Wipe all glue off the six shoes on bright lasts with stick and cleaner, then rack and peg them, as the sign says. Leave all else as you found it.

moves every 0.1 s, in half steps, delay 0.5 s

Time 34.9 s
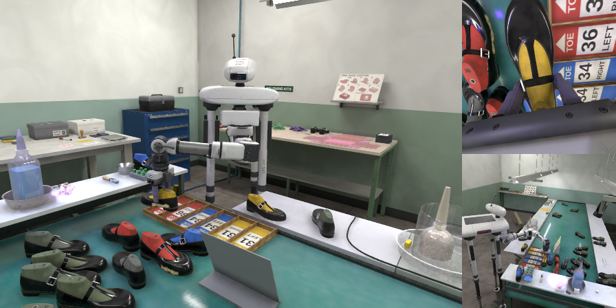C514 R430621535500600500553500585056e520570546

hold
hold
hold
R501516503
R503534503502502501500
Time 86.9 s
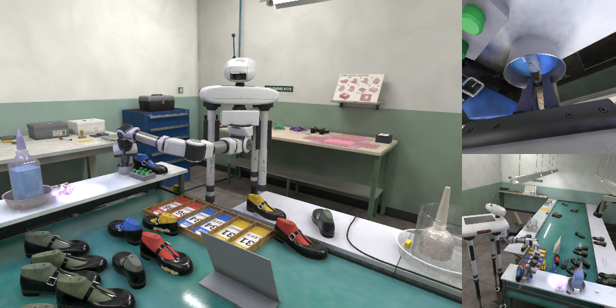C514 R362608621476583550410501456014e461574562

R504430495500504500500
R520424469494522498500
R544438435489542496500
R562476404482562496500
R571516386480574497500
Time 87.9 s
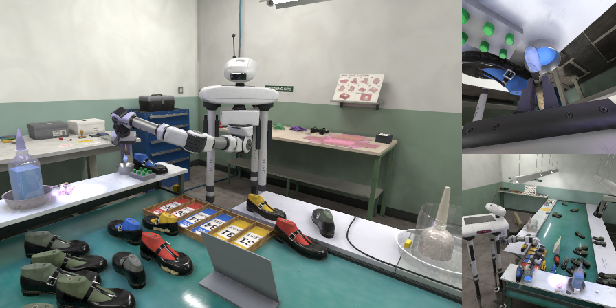C514 R372591606493588548401499487014e461564564

R565548373482580513500
R564548375484580515500
R563546376487580517500
R561546378491578518500
R558546379492578521500
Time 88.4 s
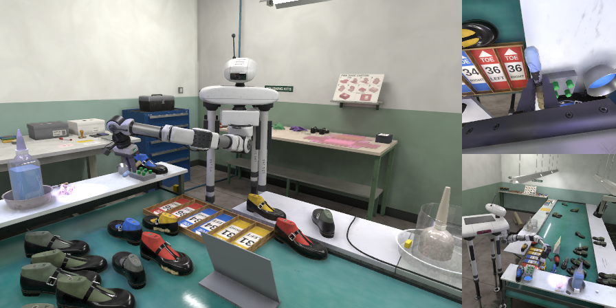C514 R388602577515595528413500549014e468560560

R558546381494580521500
R559546383499580521500
R558544385501578520500
R556542391503574520500
R546534412504562517500
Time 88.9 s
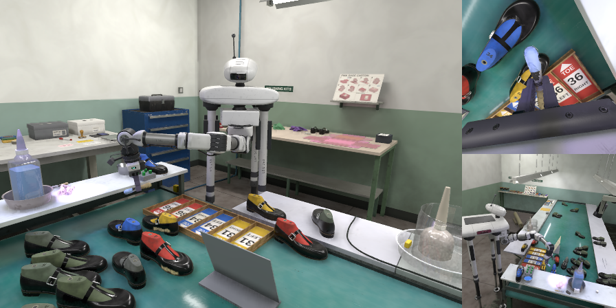C514 R405616541512599504471499596014e486562551

R532526437504546512500
R516514468502526505500
R507504488
hold
hold
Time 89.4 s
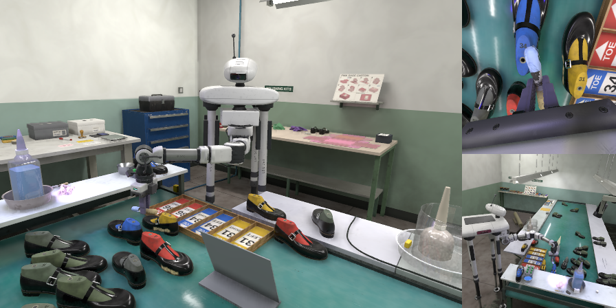C514 R419627512494600503538499593014e505572546

R508522512500506496500
R518546526501514492500
R530574539500524487500
R536584546501528485500
R535580543501526485500
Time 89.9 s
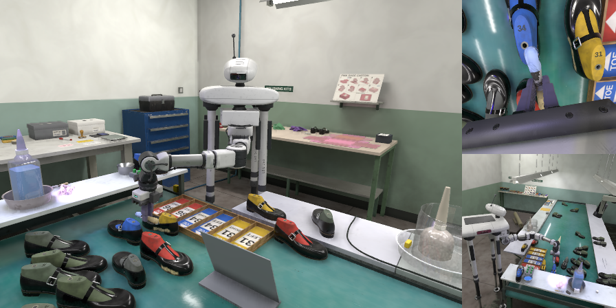C514 R422629506491599506552500585014e507576545

R529562537500520487500
R523536530500512494500
R520514527
R517502523
R517502523
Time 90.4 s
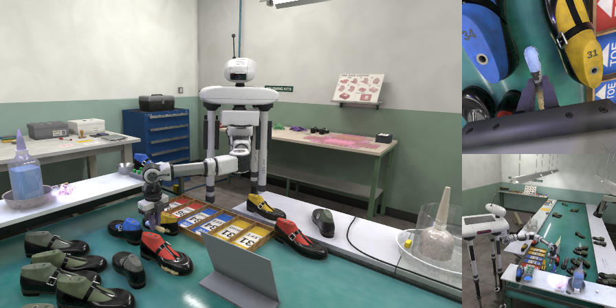C514 R429645514502600506565494575014e511580545

R514502520503504497500
hold
hold
hold
R472502507503506497500
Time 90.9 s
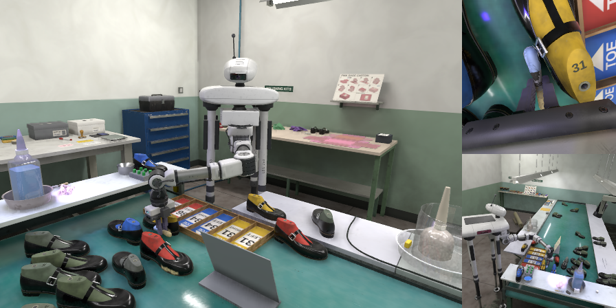C514 R434651520505600505569493572014e516583545

R445502509
R462502511501502498500
R508500512
R546498498499496502500
R560496482500498500500
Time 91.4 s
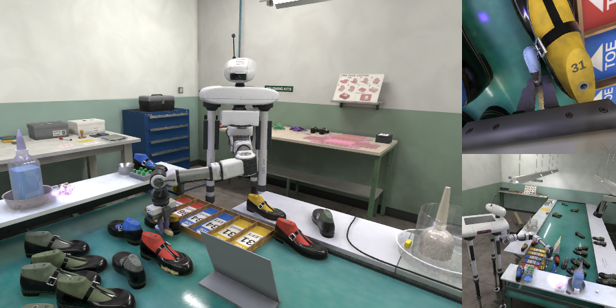C514 R435651521505600505569493572014e518583545

R570500473
R570502473
R563500474
R553500477
R551500485501496498500
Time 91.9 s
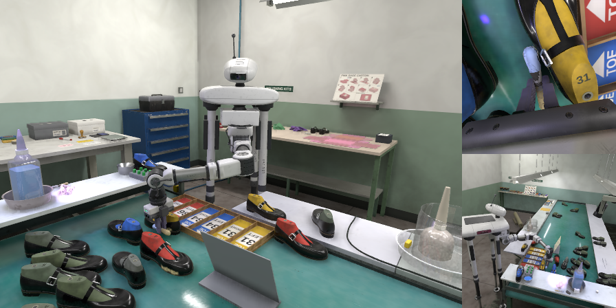C514 R431651523505600506569492572014e515583545

R547502490501490498500
R535502487501492498500
R511502489
R451500505501508498500
R397500525500514500500
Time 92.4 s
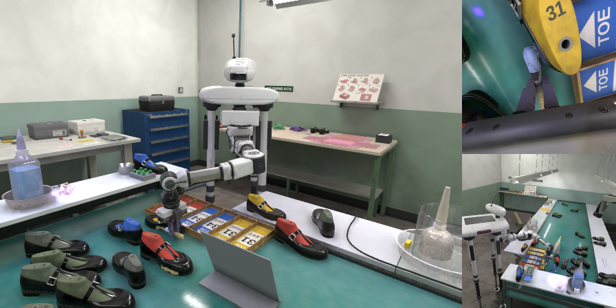C514 R447651515505600506569492572014e527583546

R371500543500514500500e395510490
R384502548500508500500
R442502540500500500500
R502500524
R545498500499496502500
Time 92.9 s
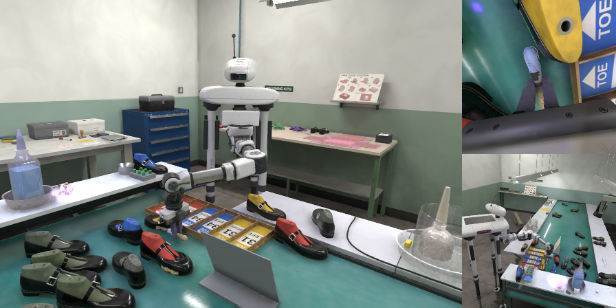C514 R446651515506600507568491573014e528583546

R560498482
R570500473501502498500
R571500471
R563502474
R553502477
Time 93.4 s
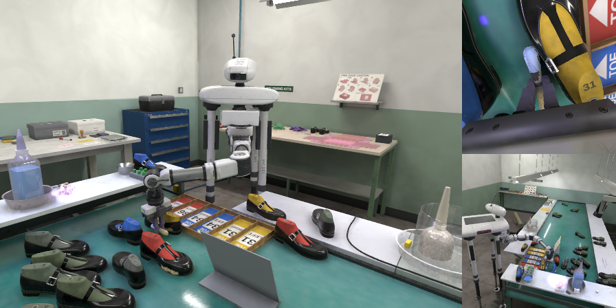C514 R430651524506600506570491571014e512584545

R551502485501496498500
R549500489501490498500
R537500488501492498500
R512502490
R453502506501508498500
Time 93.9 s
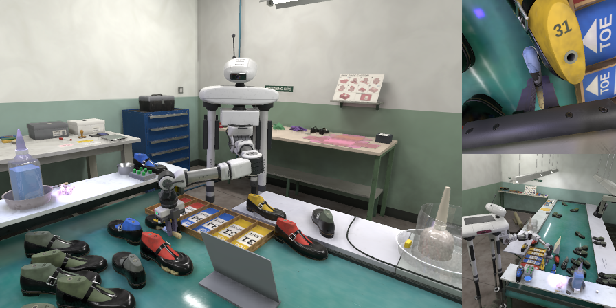C514 R445651516505600506569492572014e525583546

R398500526501514498500
R372500544500514500500
R384502548
R440502540
R502500524500496500500
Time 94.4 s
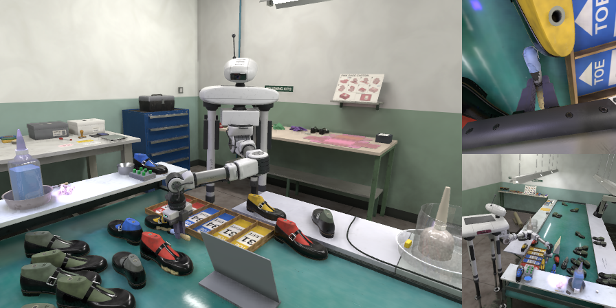C514 R452651513506600506566492575014e531583547

R548498499
R563498481
R570500473501504498500
R570502473e555502506
R563502474e543508505
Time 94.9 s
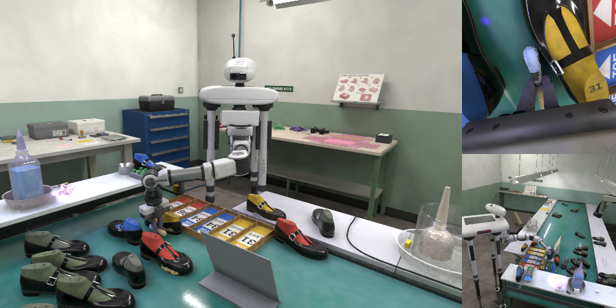C514 R428652523507600506571491570014e510583545

R555502478503502499500e538506506
R551500485503496499500
R548502490501490498500
R536504490501492496500
R514502490501500496500
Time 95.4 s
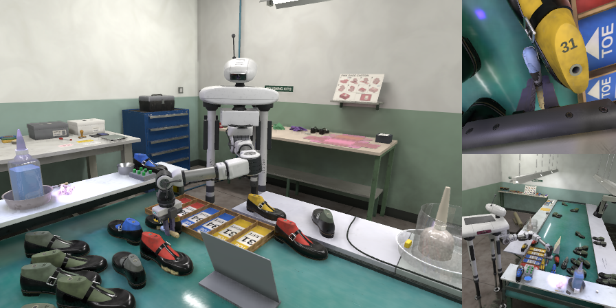C514 R441651518505600505569492572014e523583545

R455502507501510498500
R398500526500514500500
R371502543500514500500
R384502548
R440500540
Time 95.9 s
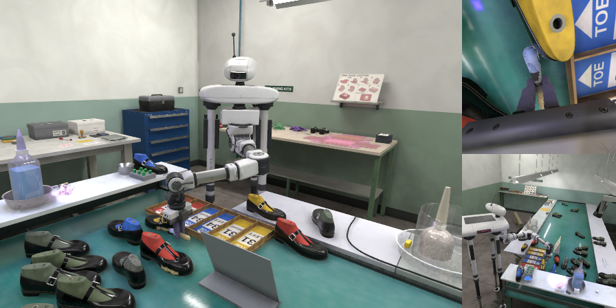C514 R453651513505600507565491576014e532583547

R499498525499496502500
R520498510
R511500504
R505502504
hold
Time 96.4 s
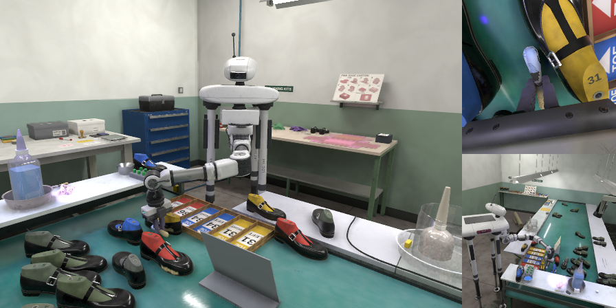C514 R430652521507600506571491570014e512584545

R508502501
R535502492
R565500480501504496500
R581500473
R577502471501506496500
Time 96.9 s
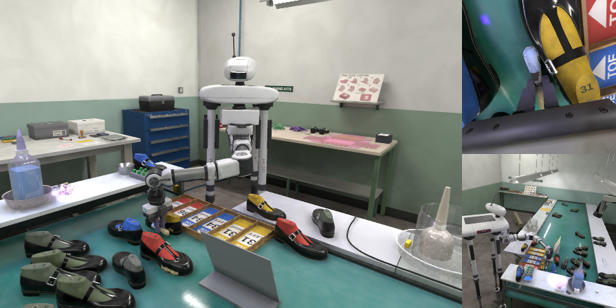C514 R430651524505600506569492572014e514584545

R569504475
R559504479501504496500
R555504484501498496500
R551504489501492496500
R540504489501494496500
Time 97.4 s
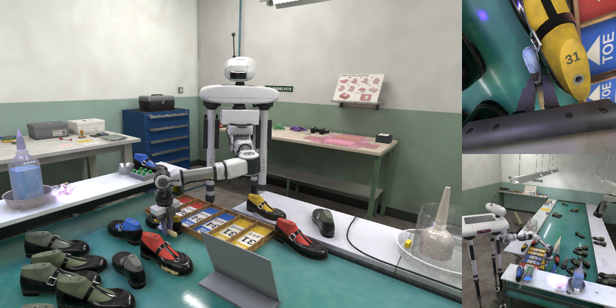C514 R440651519504600506568493573014e522583545

R516504491
R457502507501510496500
R398500526501516498500
R371502543500514500500
R384502548
